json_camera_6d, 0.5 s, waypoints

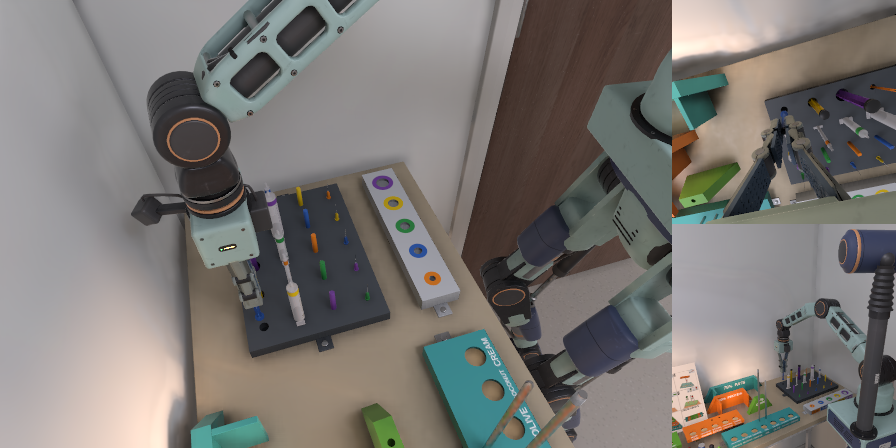R -118 93 607, 6 67 74, -27 -71 65, 6. Base. Camera 608, -6 -66 -75
{"arm": {"position": [-0.118, 0.093, 0.607], "rotation": [-0.962, 0.235, -0.139, -0.267, -0.707, 0.655], "gripper": 0.006}, "base": [0.000, 0.000, 0.000]}

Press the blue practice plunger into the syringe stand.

{"arm": {"position": [-0.068, 0.019, 0.568], "rotation": [-0.976, 0.195, -0.096, -0.209, -0.723, 0.658], "gripper": 0.000}, "base": [0.000, 0.000, 0.000]}
